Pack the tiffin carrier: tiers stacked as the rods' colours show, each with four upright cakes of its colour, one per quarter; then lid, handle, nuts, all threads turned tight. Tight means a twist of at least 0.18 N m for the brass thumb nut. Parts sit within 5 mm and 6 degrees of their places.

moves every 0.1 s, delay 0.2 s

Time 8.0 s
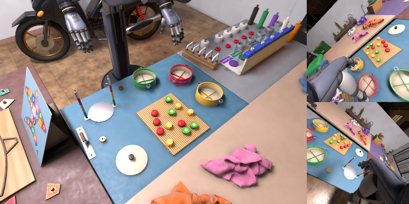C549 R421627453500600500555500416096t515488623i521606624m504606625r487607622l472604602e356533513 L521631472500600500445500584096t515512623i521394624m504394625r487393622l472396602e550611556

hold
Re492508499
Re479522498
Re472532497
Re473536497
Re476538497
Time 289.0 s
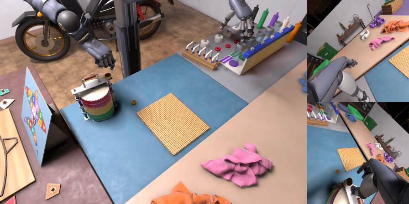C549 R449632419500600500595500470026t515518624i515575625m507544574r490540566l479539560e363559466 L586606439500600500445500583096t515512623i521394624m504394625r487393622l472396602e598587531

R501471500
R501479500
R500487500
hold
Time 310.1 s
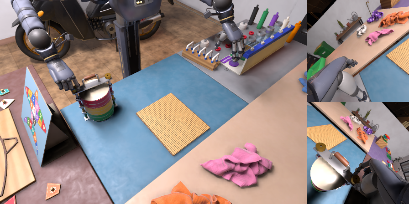C549 R415647397499600500568501426010t506529625i524562625m507545569r490542562l478541555e357580480 L586631439500600500445500583096t515512623i521394624m504394625r487393622l472396602e598612531

Ri498486495
Rt502498500i498503500
Rt500496499i500506500
Rt498496499i502505500
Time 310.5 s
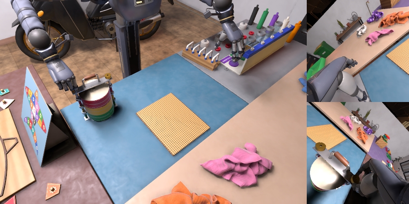C549 R415647397499600500568501426013t515527625i516564625m507545569r490542562l478541555e357580480 L586631439500600500445500583096t515512623i521394624m504394625r487393622l472396602e598612531

Rt492499500i507502500
Rt487503500i513497500
Rt485507500i515493500
Rt490508500i510492500
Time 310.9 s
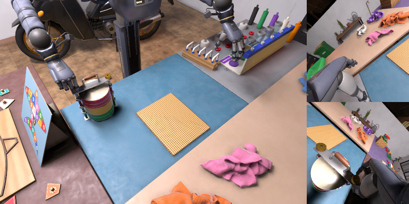C549 R415647398499600500568501426019t513523624i518570625m507545569r490542562l478541555e357580480 L586631439500600500445500583096t515512623i521394624m504394625r487393622l472396602e598612531

R500500500t499510500i501491499
Rt508513499i494487497
Rt512515498i492485495
Rt512509499i493489496
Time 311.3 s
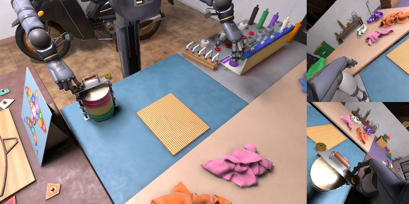C549 R415647398499600500568501426007t498531624i532561625m507545569r490542562l478541555e357580480 L586631439500600500445500583096t515512623i521394624m504394625r487393622l472396602e598612531

Rt512508499i493490496
Rt513509499i493490496
Rt513510497i493490495
Rt513512496i493489495
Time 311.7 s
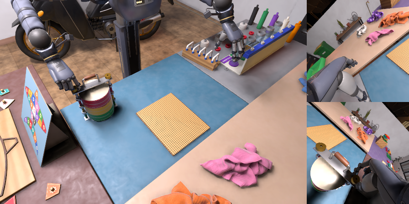C549 R415647398499600500568501426005t502532625i528559625m507545569r490542562l478541555e357580480 L586631439500600500445500583096t515512623i521394624m504394625r487393622l472396602e598612531

Rt513513496i493489495
Rt512514495i494487495
Rt511516495
Ri498486495
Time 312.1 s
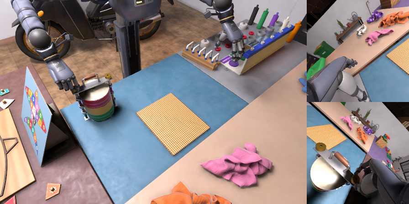C549 R415647398499600500568501426011t508528625i522563625m507545569r490542562l478541555e357580480 L586631439500600500445500583096t515512623i521394624m504394625r487393622l472396602e598612531

Rt502499500i498502500
Rt501496499i499505500
Ri501505500
Rt496498500i505503500
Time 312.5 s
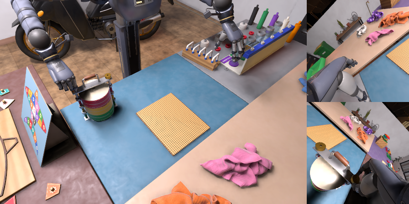C549 R415647397499600500568501426013t515526625i515565625m507545569r490542562l478541555e357580480 L586631439500600500445500583096t515512623i521394624m504394625r487393622l472396602e598612531

R500500500t489501500i511499500
Rt484506500i514495500
Rt486508500i512493500
Rt495509500i505492499
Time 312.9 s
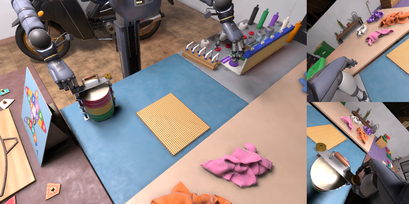C549 R415647398499600500568501426019t510523624i521569625m507545569r490542562l478541555e357580480 L586631439500600500445500583096t515512623i521394624m504394625r487393622l472396602e598612531

Rt505512500i497488498
Rt511515498i492485496
Rt513509500i493489497
Rt513508499
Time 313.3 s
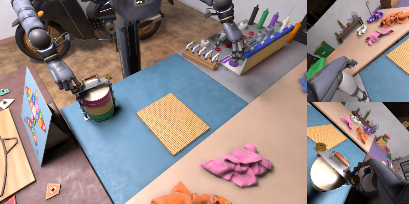C549 R415647398499600500568501426004t499533624i531559624m507545569r490542562l478541555e357580480 L586631439500600500445500583096t515512623i521394624m504394625r487393622l472396602e598612531

Ri494490496
Rt512510497i493489495
Rt513511497i493489495
Rt513513496i493489495
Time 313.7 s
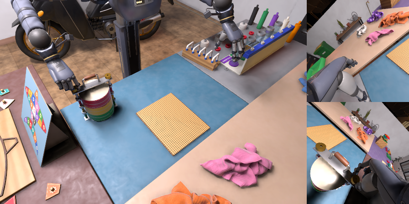C549 R415647397499600500568501426006t503531625i528560625m507545569r490542562l478541555e357580480 L586631439500600500445500583096t515512623i521394624m504394625r487393622l472396602e598612531

Rt513514496i494488495
Rt512515495i495487495
hold
Rt503500499i497501500
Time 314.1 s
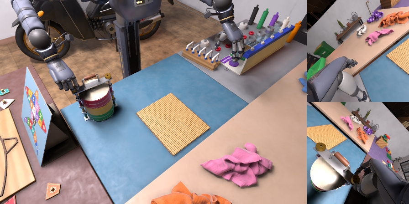C549 R415647397499600500568501426012t509527625i520564625m507545569r490542562l478541555e357580480 L586631439500600500445500583096t515512623i521394624m504394625r487393622l472396602e598612531

Rt501498499i499504500
Rt501496500i500506500
Rt498497500i502504500
Rt492500500i508501500
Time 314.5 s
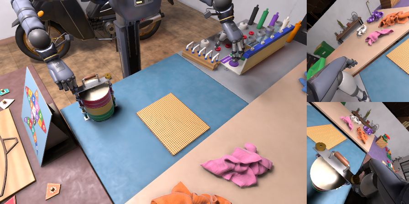C549 R415648398499600500568501426016t514525624i515566625m507545569r490542562l478541555e357580480 L586631439500600500445500583096t515512623i521394624m504394625r487393622l472396602e598612531

Rt486504500i514496500
Rt485508500i514493500
Rt491509500i508492500
Rt501511499i500490498
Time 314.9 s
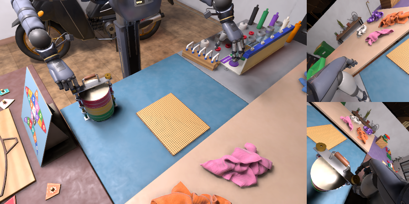C549 R415647398499600500568501426018t507524624i524569625m507545569r490542562l478541555e357580480 L586631439500600500445500583096t515512623i521394624m504394625r487393622l472396602e598612531

Rt509514499i493486497
Rt512514498i492486495
Rt513508499i494489496
Ri494490496
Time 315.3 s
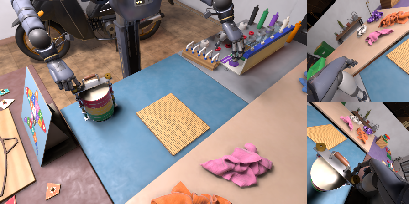C549 R415647398499600500568501426003t500534624i530559624m507545569r490542562l478541555e357580480 L586631439500600500445500583096t515512623i521394624m504394625r487393622l472396602e598612531

Rt513509498i493490495
Rt513510497
Rt513512496i493489495
Rt513513496i494488495
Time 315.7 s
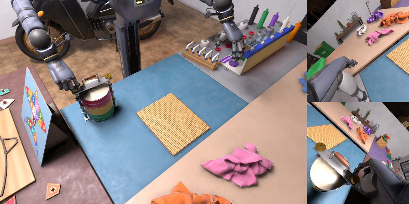C549 R415647397499600500568501426006t503531625i527560625m507545569r490542562l478541555e357580480 L586631439500600500445500583096t515512623i521394624m504394625r487393622l472396602e598612531

Rt512514495i494488495
Rt511516495i496487495
hold
Rt503499500i498503500
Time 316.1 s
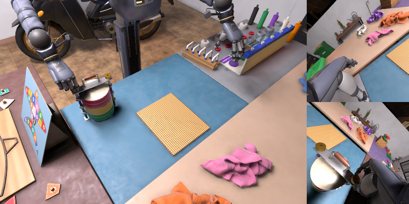C549 R415647397499600500568501426012t510527624i520564625m507545569r490542562l478541555e357580480 L586631439500600500445500583096t515512623i521394624m504394625r487393622l472396602e598612531

Rt501496500i499506500
Rt499496500i500505500
Rt494498500i505502500
Rt488502500i512498500
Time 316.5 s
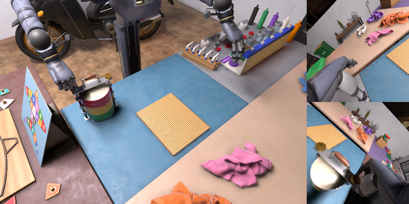C549 R415648398499600500568501426016t515525624i516567625m507545569r490542562l478541555e357580480 L586631439500600500445500583096t515512623i521394624m504394625r487393622l472396602e598612531

Rt485506500i515494500
Rt488509500i511492500
Rt497510499i503491499
Rt507513499i496488498
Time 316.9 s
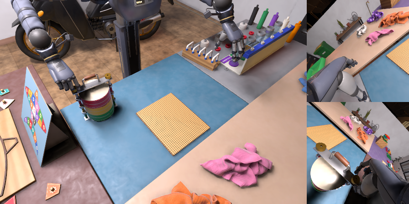C549 R415647398499600500568501426016t503525625i527567625m507545569r490542562l478541555e357580480 L586631439500600500445500583096t515512623i521394624m504394625r487393622l472396602e598612531

Rt512514498i492486496
Rt513509500i493489497
Rt513508499
Ri494490495
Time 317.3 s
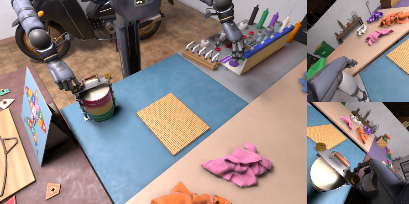C549 R415647398499600500568501426002t500534624i530559625m507545569r490542562l478541555e357580480 L586631439500600500445500583096t515512623i521394624m504394625r487393622l472396602e598612531

Rt512510497i493489495
Rt513511497i493489495
Rt513512496i493489495
Rt513514495i494488495
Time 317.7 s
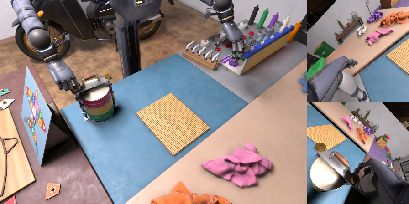C549 R415647397499600500568501426007t504531625i527561625m507545569r490542562l478541555e357580480 L586631439500600500445500583096t515512623i521394624m504394625r487393622l472396602e598612531

Rt512515495i495487495
hold
Rt503500500i497502500
Rt501497499i499505500
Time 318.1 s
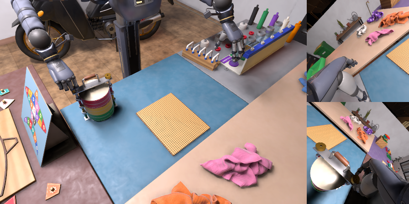C549 R415648397499600500568501426013t512527625i518564625m507545569r490542562l478541555e357580480 L586631439500600500445500583096t515512623i521394624m504394625r487393622l472396602e598612531

Rt500496499i500506500
Rt497497500i504503500
R500500500t491500500i510500500
Rt485505500i514495500
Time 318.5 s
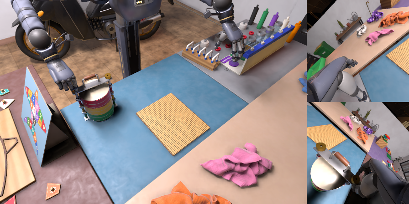C549 R415647398499600501568501426018t515524624i515569625m507545569r490542562l478541555e357580480 L586631439500600500445500583096t515512623i521394624m504394625r487393622l472396602e598612531

Rt485508500i513492500
Rt493509500i507492500
Rt503512499i498489498
Rt511515499i493486496
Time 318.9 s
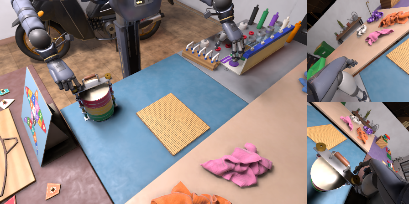C549 R415648398499600500568501426014t500526624i530565625m507545569r490542562l478541555e357580480 L586631439500600500445500583096t515512623i521394624m504394625r487393622l472396602e598612531

Rt511514498i492486495
Rt512508499i493490496
R500500500t513508499
Rt513509498i493490495
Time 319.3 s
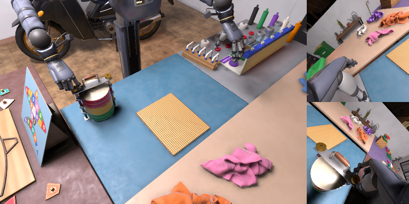C549 R415648398499600500568501426002t501534624i530558624m507545569r490542562l478541555e357580480 L586631439500600500445500583096t515512623i521394624m504394625r487393622l472396602e598612531

Rt513511497i493489495
Rt513512496i493489495
Rt513513496i493488495
Rt512515495
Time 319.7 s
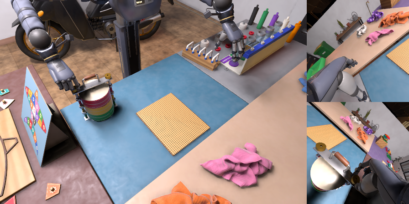C549 R415648398499600500568501426008t505530625i526561625m507545569r490542562l478541555e357580480 L586631439500600500445500583096t515512623i521394624m504394625r487393622l472396602e598612531

Rt510516495i496486495
Ri499486496
Rt502498499i498503500
Rt500496499i500506500
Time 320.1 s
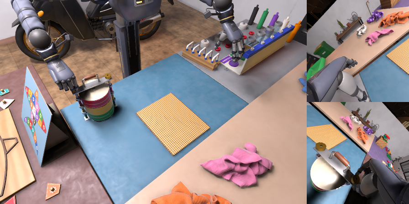C549 R415648398499600500568501426013t513527625i517564625m507545569r490542562l478541555e357580480 L586631439500600500445500583096t515512623i521394624m504394625r487393622l472396602e598612531

Rt498496500i502505500
Rt492499500i507502500
Rt487503500i513497500
Rt485507500i515493500
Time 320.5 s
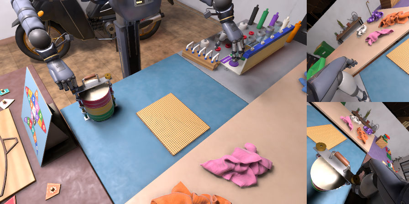C549 R415648398499600500568501426019t515523624i516569625m507545569r490542562l478541555e357580480 L586631439500600500445500583096t515512623i521394624m504394625r487393622l472396602e598612531

Rt490509500i510492500 L500500500
Rt499510500i501490499
Rt508513499i494487497
Rt512514498i492486495
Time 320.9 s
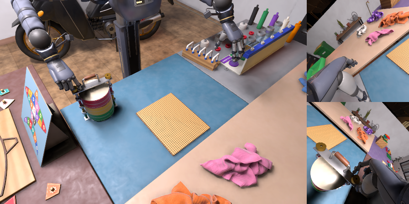C549 R415648398499600500568501426011t499528624i532564625m507545569r490542562l478541555e357580480 L586631439500600500445500583096t515512623i521394624m504394625r487393622l472396602e598612531

Rt512509499i493490496
Rt512508499
Rt513509499i493490496
Rt513510497i493489495
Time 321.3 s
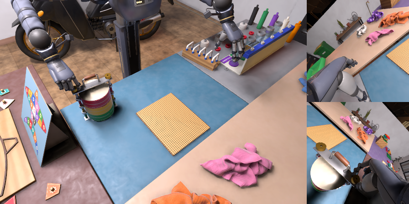C549 R415648398499600501568501426003t501534624i529559625m507545569r490542562l478541555e357580480 L586631439500600500445500583096t515512623i521394624m504394625r487393622l472396602e598612531

Rt513511497i493489495
Rt513513496i494488495
Rt512514495i494487495
Rt511516495
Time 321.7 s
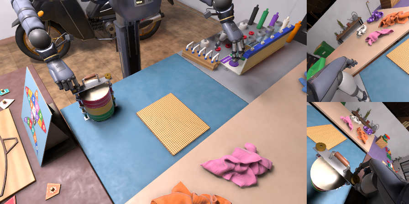C549 R415648398499600500568501426010t506529625i524562625m507545569r490542562l478541555e357580480 L586631439500600500445500583096t515512623i521394624m504394625r487393622l472396602e598612531

Ri497486495
Rt503500500i498502500
Rt500496499i499505500
Ri500505500
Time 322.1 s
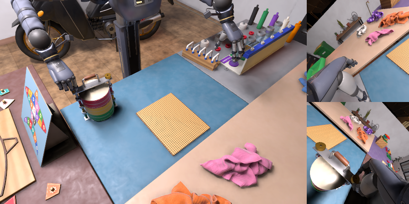C549 R415648397499600500568501426013t515527625i516564625m507545569r490542562l478541555e357580480 L586631439500600500445500583096t515512623i521394624m504394625r487393622l472396602e598612531

Rt495498500i505503500
R500500500t489501500i511499500
Rt485506500i515495500
Rt487508500i513493500
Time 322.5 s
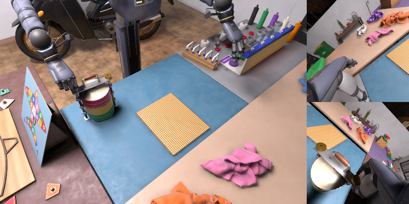C549 R415648398499600500568501426019t514523624i516569625m507545569r490542562l478541555e357580480 L586631439500600500445500583096t515512623i521394624m504394625r487393622l472396602e598612531

Rt495509500i505491499
Rt505512500i497488498
Rt511515499i492485496
Rt513509499i493489496
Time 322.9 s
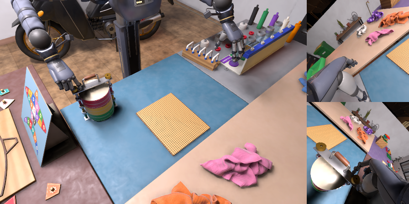C549 R415648398499600500568501426008t498530624i532562625m507545569r490542562l478541555e357580480 L586631439500600500445500583096t515512623i521394624m504394625r487393622l472396602e598612531

Ri493490496
Rt513509498
Rt512510497i493490495
Rt513511497i493489495
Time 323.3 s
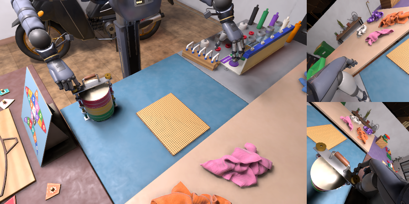C549 R415648398499600500568501426004t502533625i529559625m507545569r490542562l478541555e357580480 L586631439500600500445500583096t515512623i521394624m504394625r487393622l472396602e598612531

Rt513512496i493489495
Rt513514496i494488495
Rt512515495i495487495
Ri496486495
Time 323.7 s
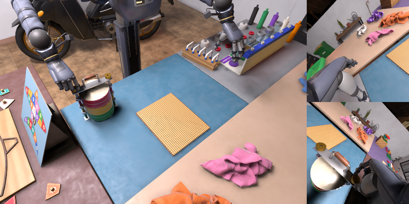C549 R415648398499600500568501426010t507528625i523563625m507545569r490542562l478541555e357580480 L586631439500600500445500583096t515512623i521394624m504394625r487393622l472396602e598612531

Rt504500499i496501500
Rt501498500i498504500
Rt500496500i500506500
Rt498497500i503504500
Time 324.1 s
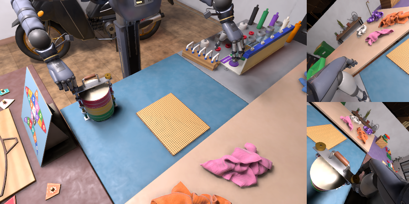C549 R415648397499600500568501426014t515526625i515565625m507545569r490542562l478541555e357580480 L586631439500600500445500583096t515512623i521394624m504394625r487393622l472396602e598612531

Rt492500500i509501500
Rt486504500i514496500
Rt485508500i514492500
Rt491509500i508492500
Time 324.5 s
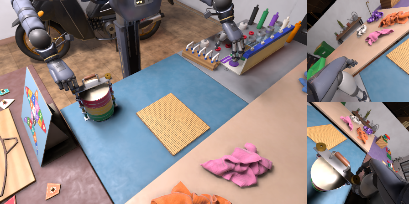C549 R415648398499600500568501426020t512523625i519570625m507545569r490542562l478541555e357580480 L586631439500600500445500583096t515512623i521394624m504394625r487393622l472396602e598612531

Rt501511499i499490498
Rt510514498i493487496
Rt512514497i492486495
Rt513508500i494489497
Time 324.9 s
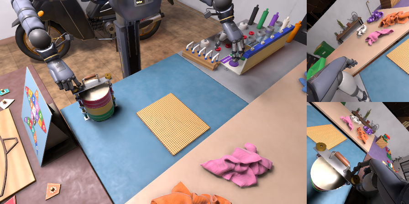C549 R415648398499600500568501426005t499532625i532560625m507545569r490542562l478541555e357580480 L586631439500600500445500583096t515512623i521394624m504394625r487393622l472396602e598612531

Rt512508499i493490496
Rt513509499
Rt513510497i493489495
Rt513512496i493489495
